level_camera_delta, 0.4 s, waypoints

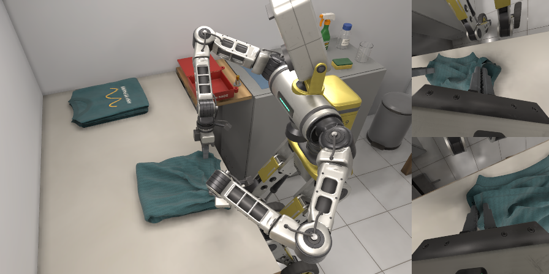R -10 933 909, -2 99 -15, 20 -14 -97, 14. L 63 912 693, 15 87 47, -2 48 -88, 3. Base. Camera 1748, -1 68 73, 100 1 0

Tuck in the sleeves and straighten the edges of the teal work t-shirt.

R500500500500500500492 L500500500500500500503
